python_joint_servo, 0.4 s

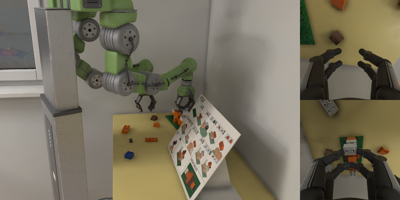R joints -18 -3 68 37 145 119 -5, 537 -22 103, 5 12 -99, -96 28 -2, 25, tips 18 -19 146, 18 21 146, -18 5 140, -18 -5 140. L joints -1 -37 72 67 45 -128 33, 411 194 59, 0 1 -100, -97 24 1, 42, tips 18 29 146, 18 -29 146, -18 -28 146, -18 29 146. Torso joints 696. Base. Camera -350 -1169 654, 48 82 -33, 87 -50 1
right.servo_j([-0.317, -0.045, 1.180, 0.640, 2.530, 2.083, -0.091])
right.gripper.move(0.025)
right.move_thumb(0.018, -0.019, 0.146)
right.move_index(0.018, 0.021, 0.146)
right.move_middle(-0.018, 0.005, 0.140)
right.move_ring(-0.018, -0.005, 0.140)
left.servo_j([-0.020, -0.649, 1.265, 1.167, 0.791, -2.236, 0.574])
left.gripper.move(0.042)
left.move_thumb(0.018, 0.029, 0.146)
left.move_index(0.018, -0.029, 0.146)
left.move_middle(-0.018, -0.028, 0.146)
left.move_ring(-0.018, 0.029, 0.146)
torso.move(0.696)
base.move(0.000, 0.000, 0.000)

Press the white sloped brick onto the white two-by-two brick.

right.servo_j([-0.327, -0.055, 1.186, 0.638, 2.529, 2.087, -0.125])
right.gripper.move(0.010)
right.move_thumb(0.019, 0.012, 0.130)
right.move_index(0.017, -0.024, 0.120)
right.move_middle(-0.018, -0.020, 0.124)
right.move_ring(-0.018, 0.020, 0.124)
left.servo_j([-0.020, -0.650, 1.265, 1.167, 0.790, -2.236, 0.573])
left.move_index(0.018, -0.030, 0.146)
left.move_middle(-0.018, -0.029, 0.146)
